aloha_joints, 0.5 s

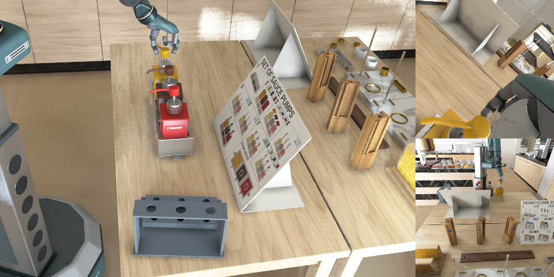R joints 58 31 117 -5 4, 356 -450 1021, 3 3 -100, 48 -88 -1, 26, tips 15 18 124, 15 75 125, 7 43 68. Torso joints 759. Base. Camera -869 -882 1723, 75 16 -64, 26 -96 7
[1.021, 0.548, 2.041, -0.081, 0.062, 0.27, 0.015, 0.018, 0.124, 0.015, 0.075, 0.125, 0.007, 0.043, 0.068, 0.759, 0.000, 0.000, 0.000]

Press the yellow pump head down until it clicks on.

[1.005, 0.497, 2.040, -0.034, 0.056, 0.28, 0.015, 0.018, 0.124, 0.015, 0.076, 0.125, 0.007, 0.043, 0.074, 0.759, 0.000, 0.000, 0.000]
